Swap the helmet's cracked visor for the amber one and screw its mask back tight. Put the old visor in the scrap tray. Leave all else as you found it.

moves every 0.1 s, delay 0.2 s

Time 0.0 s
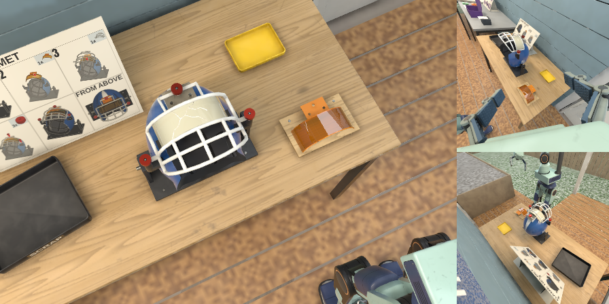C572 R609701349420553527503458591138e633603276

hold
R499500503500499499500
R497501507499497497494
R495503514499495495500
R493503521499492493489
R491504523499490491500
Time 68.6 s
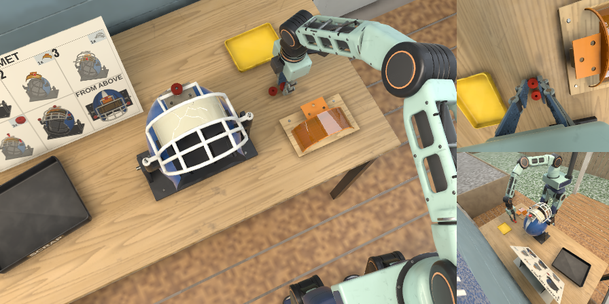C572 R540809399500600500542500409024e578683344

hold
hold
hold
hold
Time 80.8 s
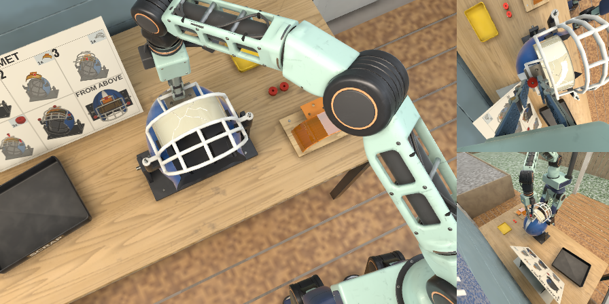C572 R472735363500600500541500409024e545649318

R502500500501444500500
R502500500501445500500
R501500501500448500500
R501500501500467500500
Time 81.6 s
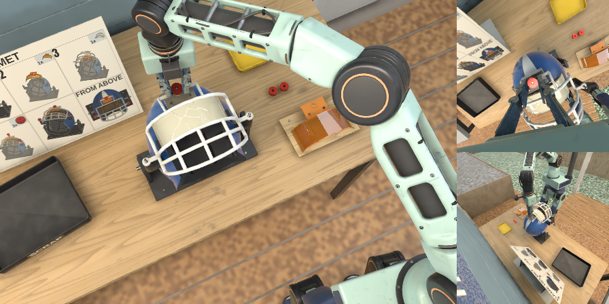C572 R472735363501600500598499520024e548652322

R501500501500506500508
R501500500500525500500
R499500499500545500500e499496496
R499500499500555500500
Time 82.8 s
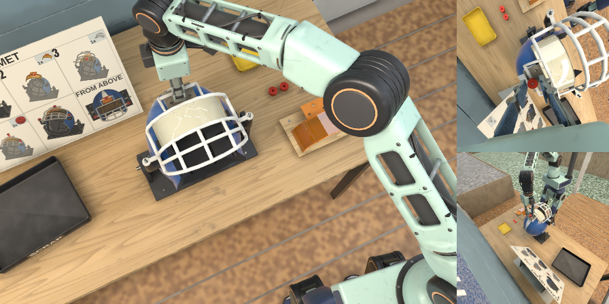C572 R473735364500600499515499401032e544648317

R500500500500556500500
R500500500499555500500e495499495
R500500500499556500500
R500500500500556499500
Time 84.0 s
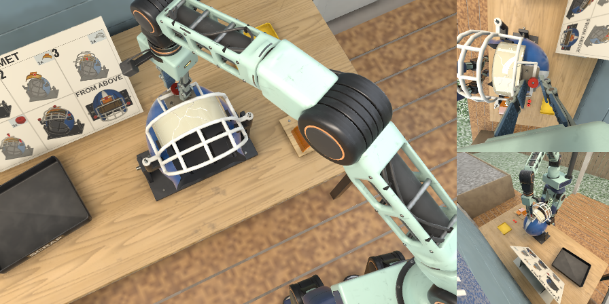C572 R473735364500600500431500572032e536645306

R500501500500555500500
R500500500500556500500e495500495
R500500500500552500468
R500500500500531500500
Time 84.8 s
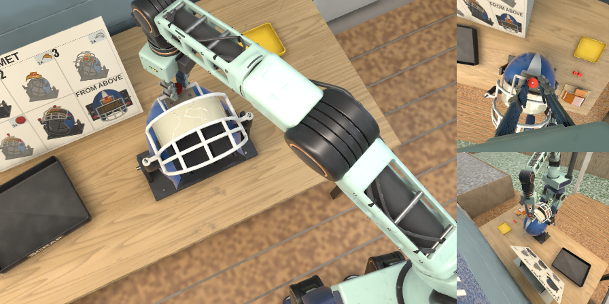C572 R473735363500600500549500587025e532645302

R500500500500444500500
R500500500500444500500
R500500499500444500500
R500500499500444501500
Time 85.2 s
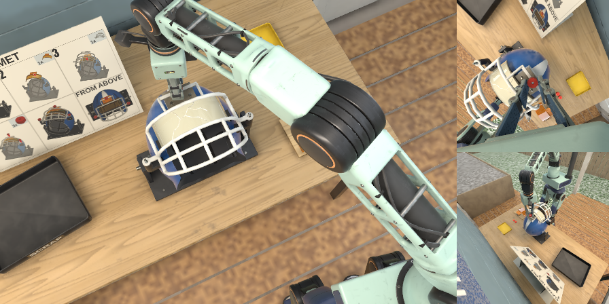C572 R473735364500600500481501598024e534645305

R500500499500443501500
R500499499500444501500
R500499498500444500500
R501499498500443500500
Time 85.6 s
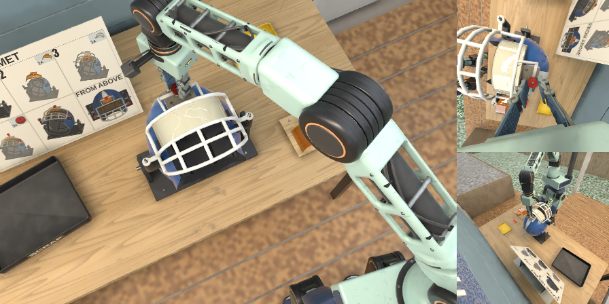C572 R473735364500600500409501542024e537645309

R501499498500444500500
R501499498499444500500
R501499498499444500500
R502499498499444500500e509504511
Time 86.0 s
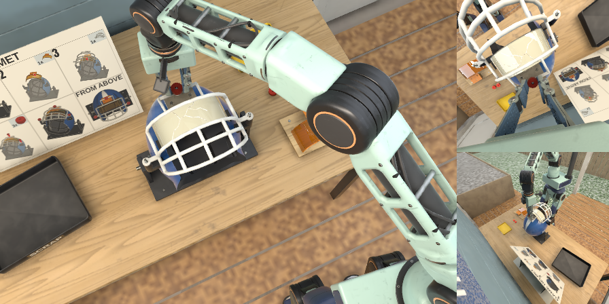C572 R472735364500600501405501470024e539645311

R502499499500444500500
R502499499500444500500
R502499499500443500500
R502499499500444500500
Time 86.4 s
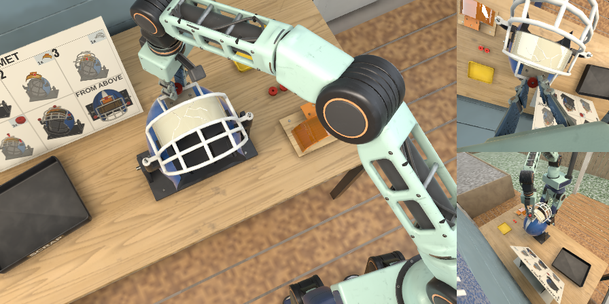C572 R472735364500600500459500409024e543647315

R502499499500444500500
R502499500500444500500
R502499500501443500500
R502499500501444500500
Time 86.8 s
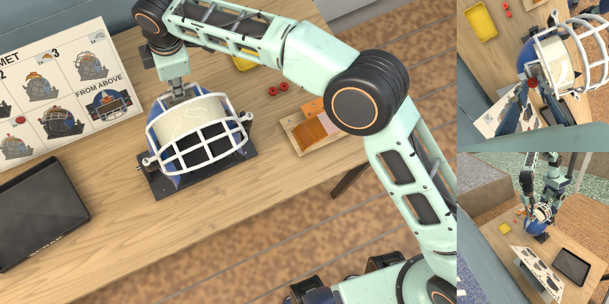C572 R472735363500600500541500409024e545648318

R502499500501444500500
R502499501501445500500
R501499501500447500500
R501499501500468500500e505505506
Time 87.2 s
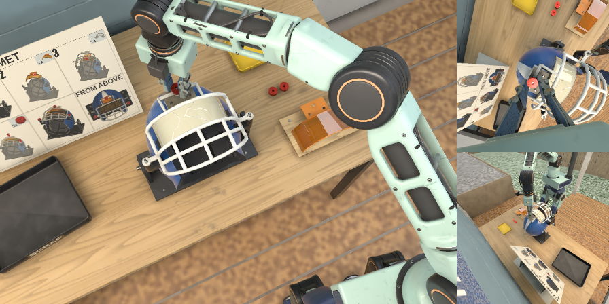C572 R472735363500600500595500470024e547651321

R501499501500489500500
hold
hold
R501499501501501500510
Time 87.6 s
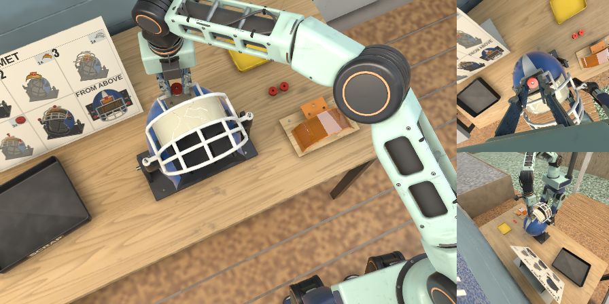C572 R472735363501600499598500520024e549653323

R501499501501506500507
R501499501500525500500
R499500499499545500500
R499501499500555500500
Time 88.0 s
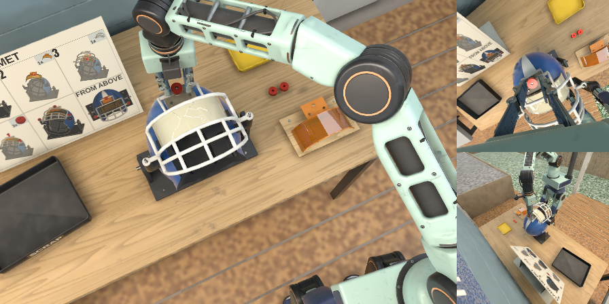C572 R473735364501600500599499512032e549652323

R500501499500556500500
R500500500500556500500
R500499500500556500500
R500500500500556500500
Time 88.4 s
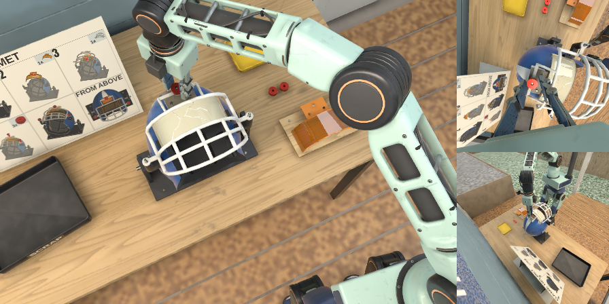C572 R473735363500600500577500437032e547650320

R500500500499556500500
R500500500499555500500
R500500500500556500500e496497494
R500500500500556500500
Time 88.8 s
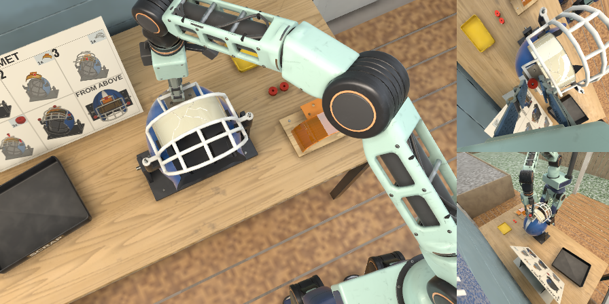C572 R473735364500600500504500400032e544647316

R500500500500557500500
R500500500500557500500
R500500500499555500500
R500500500499556500500
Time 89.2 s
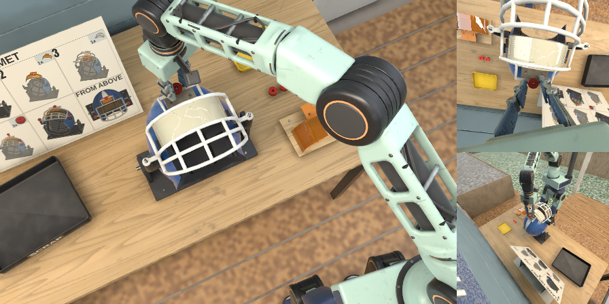C572 R473735363500600500428500431032e542646313

R500500500500556499500
R500500500500556499500
R500500500500555500500
R500501500500556500500
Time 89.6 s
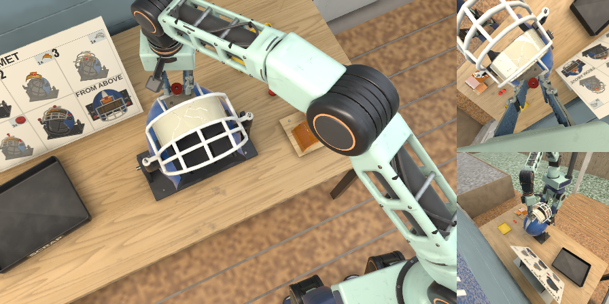C572 R473735363501600500400501508032e539645310

R500500499500556500500
R500500500500557500500
R500500500500556500500
R500500500500555500500
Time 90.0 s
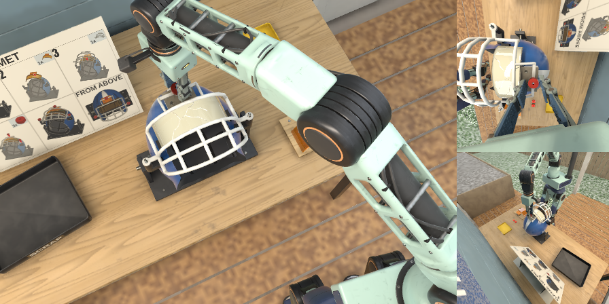C572 R473735363500600500440500580032e536645306

R500500500500556500500e495500495
R500500500500556500500
R501501501500553500468
R500501500500532500500
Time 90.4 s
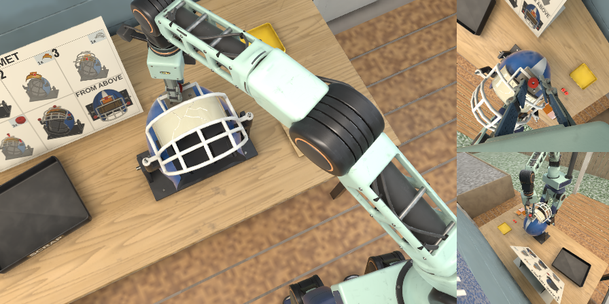C572 R473735363500600500519500598032e533645303

R500500500500506500500
R500499500500477500500
R500499500500455500500
R500499500501446500500
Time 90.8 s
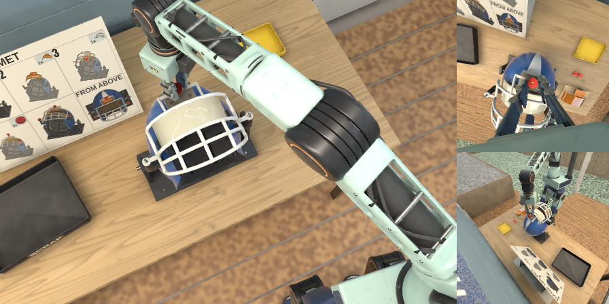C572 R473735363500600500549500587024e532645301

R500499500501444500500
R500499500500445500500
R500499499500444500500
R500499499500444500500
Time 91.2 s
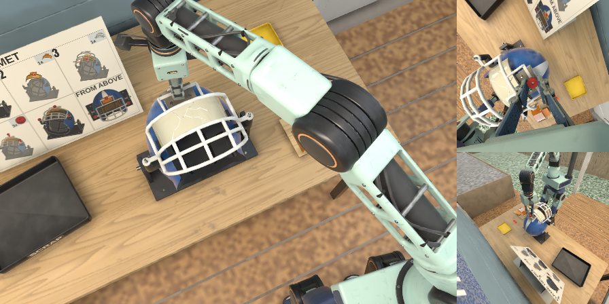C572 R473735364500600500473500596024e534645304

R500499499500445500500
R500499498500445500500
R500499498500444500500
R501499498500444500500
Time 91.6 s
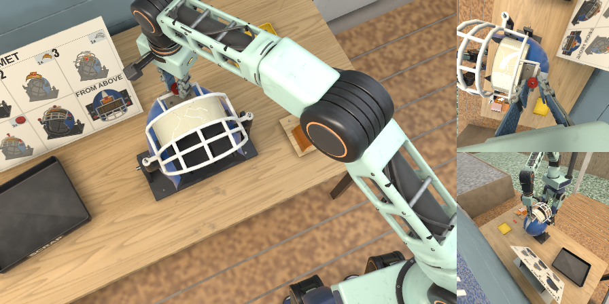C572 R473735364500600500410500544024e537645307

R501499498499445500500
R501499498499446500500
R501499498500445500500
R502499498500444500500e509503511
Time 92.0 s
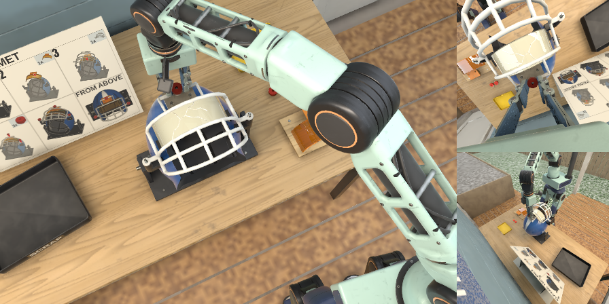C572 R472735364500600500407500464024e539645311

R502499498500444500500
R502499499500445499500
R502499499500445499500
R502498499500445499500
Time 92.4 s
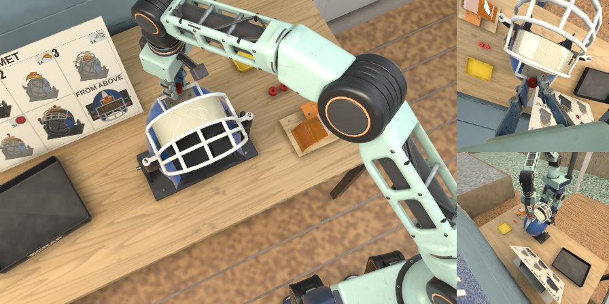C572 R472735364500600500464500407024e543647314

R503498499500445500500
R503497500500445500500
R502498500501444499500
R502499500501444499500
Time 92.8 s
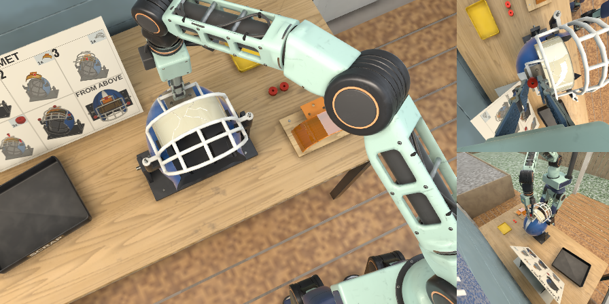C572 R472735363499600500545500411024e545648318

R502498500500449500500
R501499501500468500500
R501500501500489500500
hold
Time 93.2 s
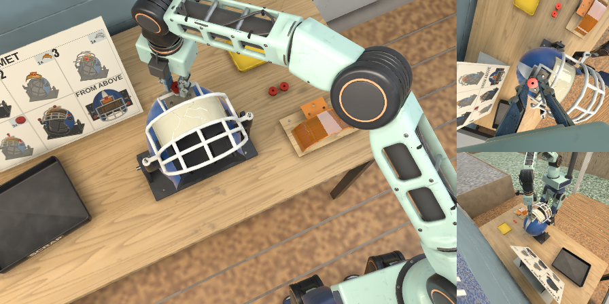C572 R472734363500600500594500467024e547650320

hold
R501491501
R502482502
R508474508500503500500
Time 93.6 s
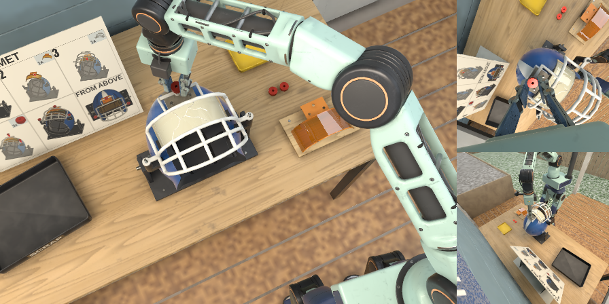C572 R472734363500600500596500471024e548650321

R516475515500505500500
R526486526500509500500
R534501533499513500500
R536517533499515500500e521504516
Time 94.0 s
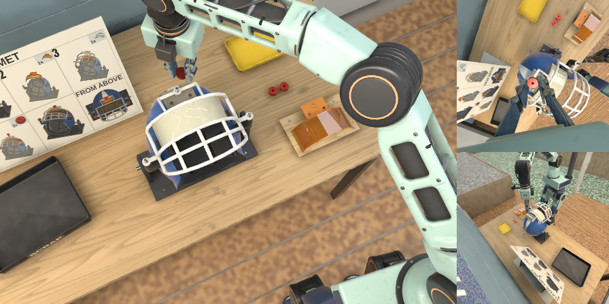C572 R477724368500600500594500466024e550647320

R536527529500517499500e522505515
R535532523500517499500e521504512
R535534520500516500500e520503510
R534537519500514500500
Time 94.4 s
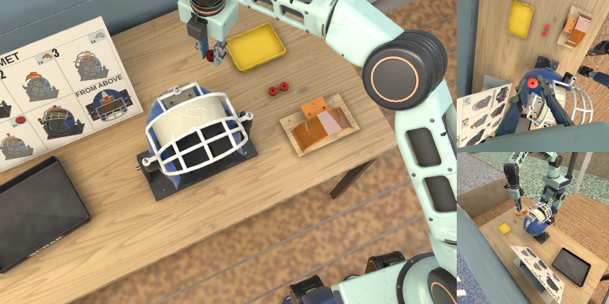C572 R493732381500600499584499445024e559648326

R534539517501513500500
R533540515501512500500
R533538514500512500500
R532538514500511500500
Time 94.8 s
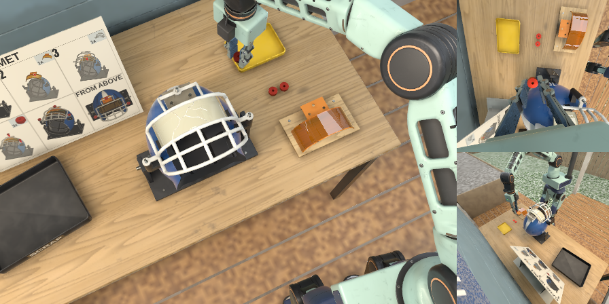C572 R508748389500600500570500429024e566650330

R533540514500510500500
R532540512501509500500
R532540512501508500500
R533540512500507500500
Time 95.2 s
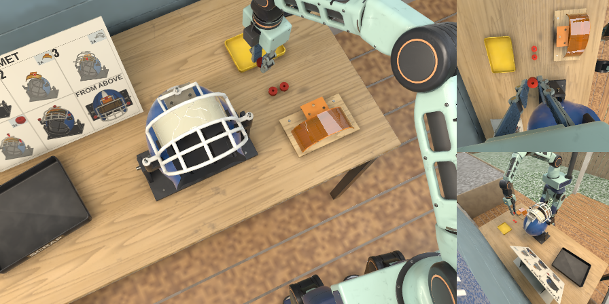C572 R523766394500600499558499418024e573656335

R533541512500507500500
R533540512501507500500
R532541511501506500500
R528541510501505500500
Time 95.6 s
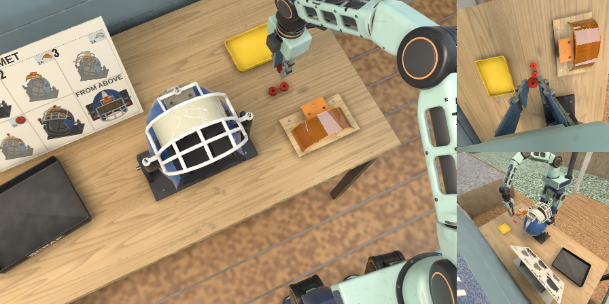C572 R537783399500600499548499413024e578664339

R522541507500504500500
R512535504
R504528501
R501520500
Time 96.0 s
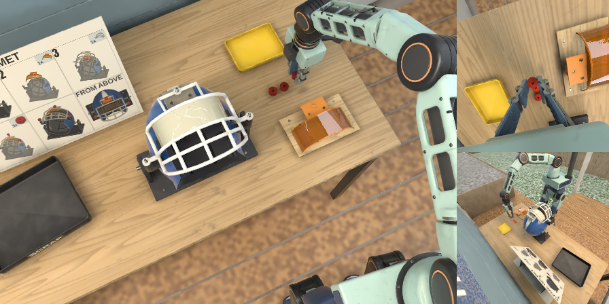C572 R548801403500600499542499409024e582676343

R500513500
R500506500
hold
hold
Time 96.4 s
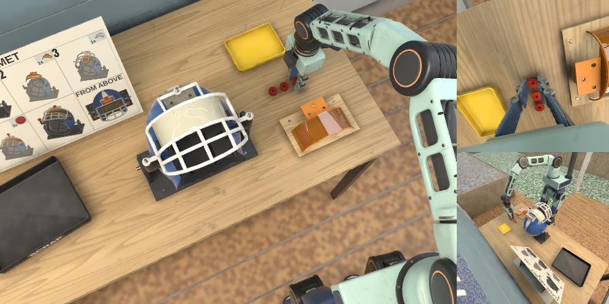C572 R548809403500600499542499409024e582683344

R500500500500500500511
hold
hold
hold
hold
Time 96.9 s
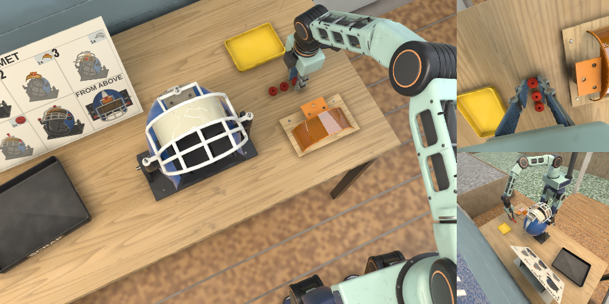C572 R548809403500600500542500409030e582683344

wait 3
R500491500
R499480500500499499500
R497467497501496498500
R493460492503492496500e497463493
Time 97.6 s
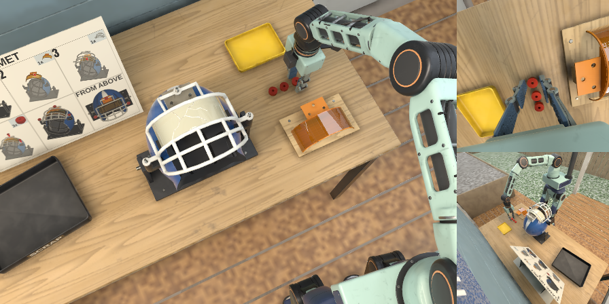C572 R548808403500600500542500409035e582682344

R487456484505485492500
R481456478507479489497
R478456475509477488500
R478455474509477489500
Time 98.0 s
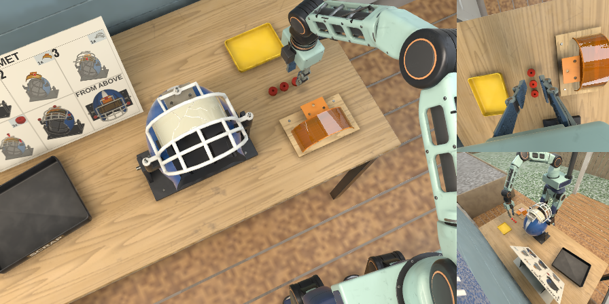C572 R545791399506600505554501416035e580666340

R479456475509478491500
R478456475510478491500
R477456474510479492500
R477457473511480494500
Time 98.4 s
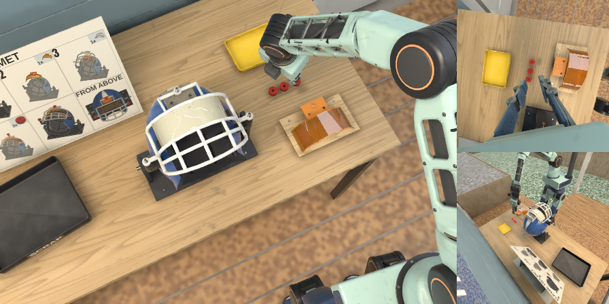C572 R536772389517596523579501439032e568644327

R476458473511480495500
R476459472511481496497
R475459472511481497500
R475460471511481497500
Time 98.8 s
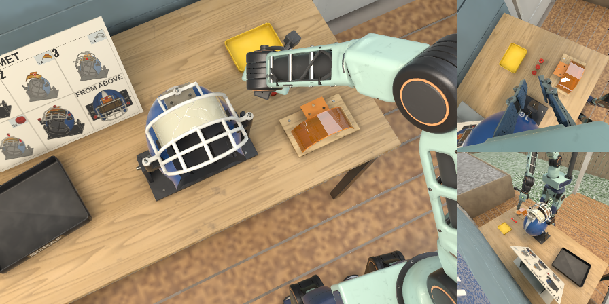C572 R526753377515588545594501467032e562627309

R473461469511482498500
R473464469510482499500
R472466467510482500500
R470469465510483501500
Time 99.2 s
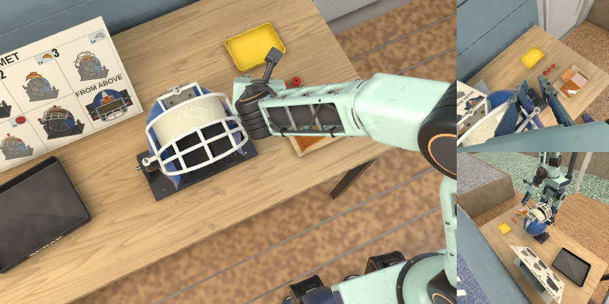C572 R514735365503579562600500495029e563615291

R468474463510483502500
R468480462510484502500
R468487461509485503500
R470495463507487503500
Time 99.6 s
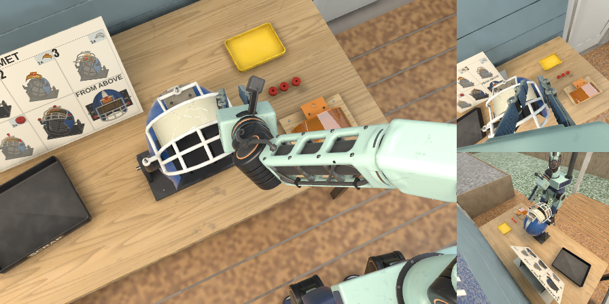C572 R501721350484568572598500522029e567609278

R477500472505490502500
R486502483503494502500
R494502492
R498501497500499500500
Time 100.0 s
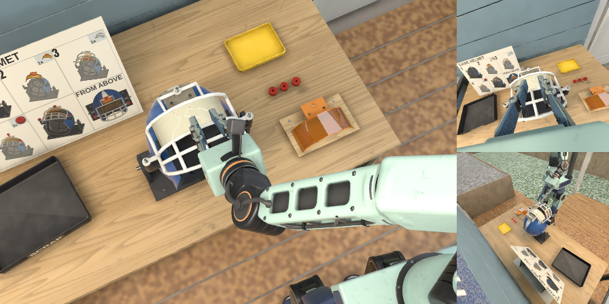C572 R488718335468559574592500540029e565609273

hold
R500500501
hold
hold
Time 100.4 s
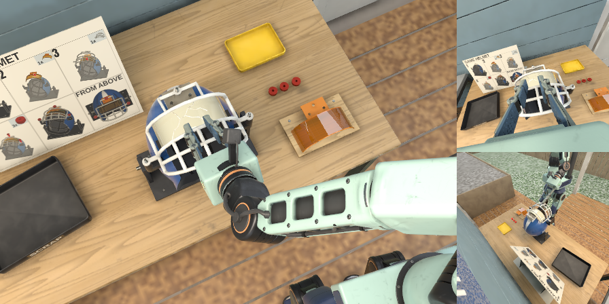C572 R487718333465558574591500542029e564609273

hold
R501501501
hold
hold
hold
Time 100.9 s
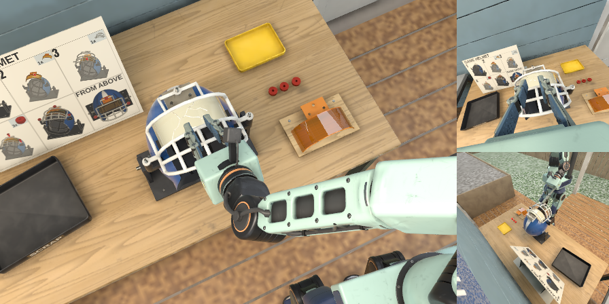C572 R487719333465558574591500542029e564609273

R499508501
R499515502
R499519502500501500500
R500518501e486510514
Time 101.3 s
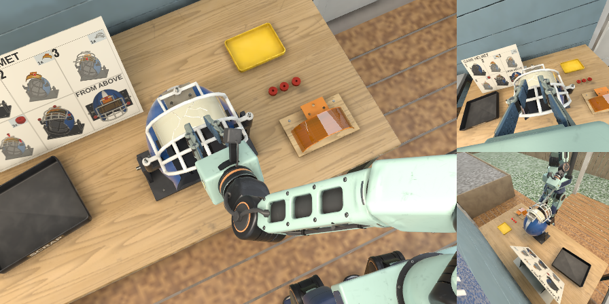C572 R487721333465558574591500542029e563610274

R499515500
R500512500
R500506500
hold
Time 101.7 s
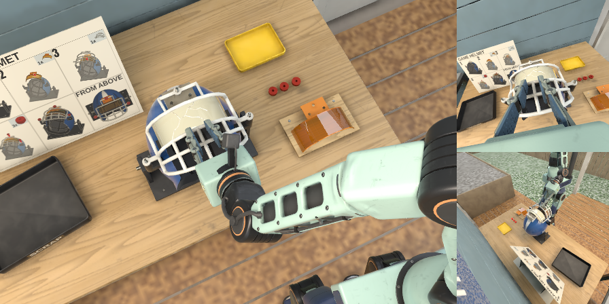C572 R486728334466558574591500541029e557613280

R500501500
R500500499500500500471
hold
R500500500
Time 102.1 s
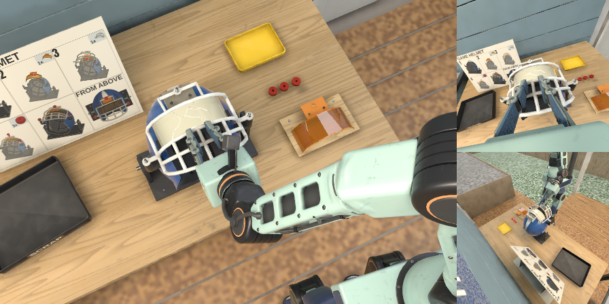C572 R486729334466558574591500542029e556614281

hold
hold
hold
hold
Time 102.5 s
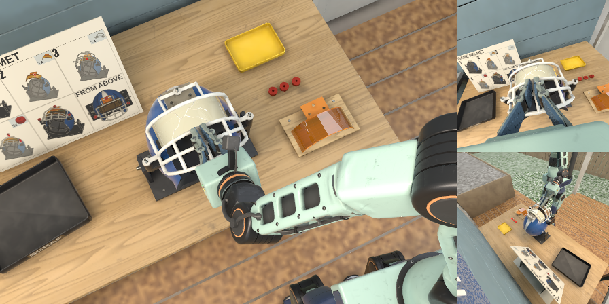C572 R486729334466557574591500542007e556614281

hold
R500496500
R500491500
R500486500
R500484500
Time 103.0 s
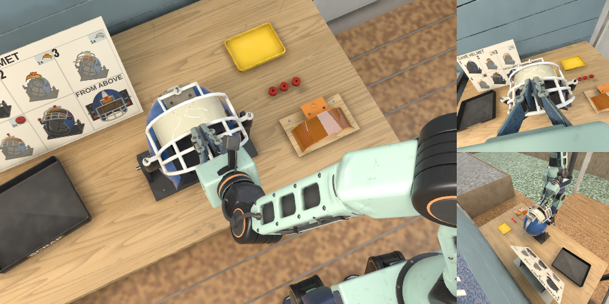C572 R486729334466558574591500542007e557614280

R500486500
R500488500
R500493500502500501500
hold
